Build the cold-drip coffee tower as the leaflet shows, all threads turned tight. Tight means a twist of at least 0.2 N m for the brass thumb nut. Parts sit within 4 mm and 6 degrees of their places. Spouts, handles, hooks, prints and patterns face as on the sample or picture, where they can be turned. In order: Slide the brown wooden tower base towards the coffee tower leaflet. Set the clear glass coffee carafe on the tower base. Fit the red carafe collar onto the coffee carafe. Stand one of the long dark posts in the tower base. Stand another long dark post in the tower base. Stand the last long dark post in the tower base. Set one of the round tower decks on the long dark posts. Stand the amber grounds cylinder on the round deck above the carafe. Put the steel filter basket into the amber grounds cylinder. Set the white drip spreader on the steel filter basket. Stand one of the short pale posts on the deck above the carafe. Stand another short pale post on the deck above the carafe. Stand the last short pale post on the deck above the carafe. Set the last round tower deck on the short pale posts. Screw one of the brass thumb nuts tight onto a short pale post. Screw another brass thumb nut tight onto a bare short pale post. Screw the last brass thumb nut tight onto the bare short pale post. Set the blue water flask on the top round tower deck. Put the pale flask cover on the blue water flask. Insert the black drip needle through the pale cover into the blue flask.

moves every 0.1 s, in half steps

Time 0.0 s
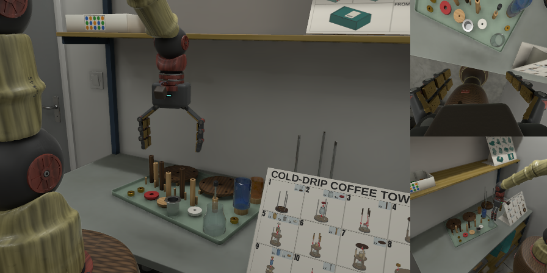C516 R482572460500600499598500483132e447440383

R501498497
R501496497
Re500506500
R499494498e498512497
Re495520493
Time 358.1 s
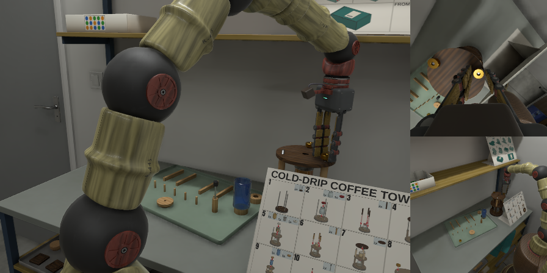C516 R588573465500600501543501409037e510476397

R496496498499386498500
R498496497499386498500
R499496498499386498500
R499496498501386497500
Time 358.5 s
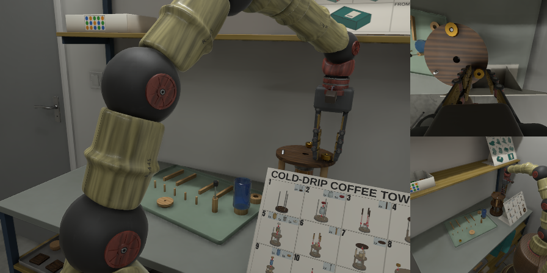C516 R588573465500600501595500469037e510476397

R497496499501386497500
R496496498499386498500
R496496498499384498500
R498496497499384498500
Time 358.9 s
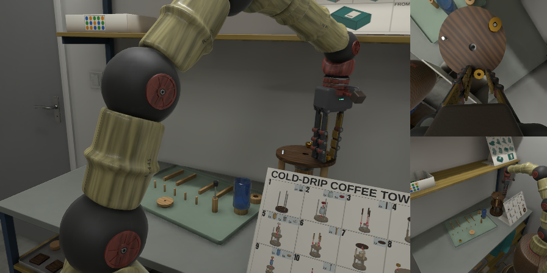C516 R588573465500600501587500549037e510476397

R498496497501386497500
R499496498501386497500
R496496498499386498500
R496496498499386498500
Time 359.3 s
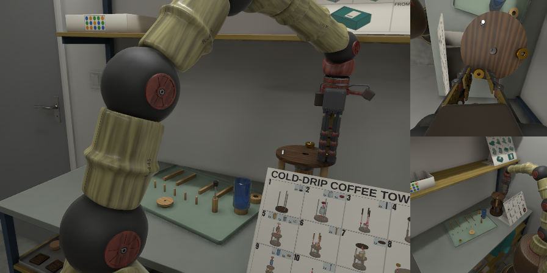C516 R588573465500600501523499597037e510476397

R497496499501386497500
R497496499501394497500
R498496497500432500500
R498496497500474500500
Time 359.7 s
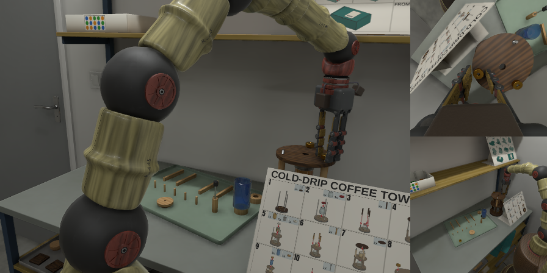C516 R588573465500600501455499589037e510476397

R498498497500496500500
R496496498
R496496498500500500481
R497496499
R497496499500502500500
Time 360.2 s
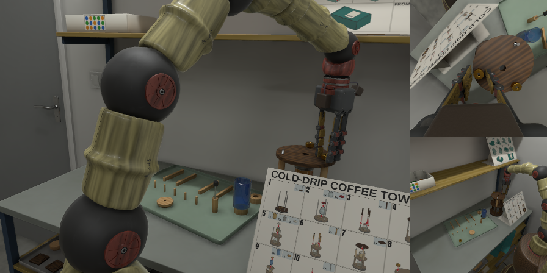C516 R588573465500600501453499588037e510476397

R497496499500506500500
R498496497500516500500
R498496497500552500500
R498496497501590502500
